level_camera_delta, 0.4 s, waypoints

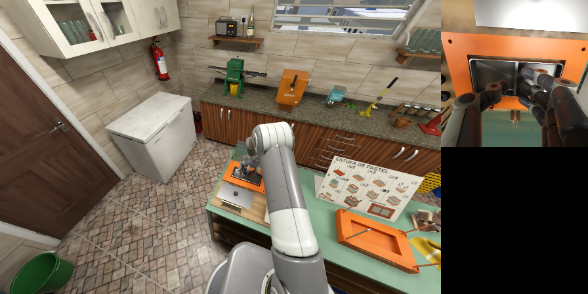R 191 861 593, 0 100 0, -93 0 37, 20, tips 0 -23 176, 30 20 178, 0 20 178, -30 20 178. Base. Camera 934, 0 72 70, 100 0 0

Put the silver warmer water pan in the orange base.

R500534501499501500501t500500499i500500500m500500500r500500500 B500500500
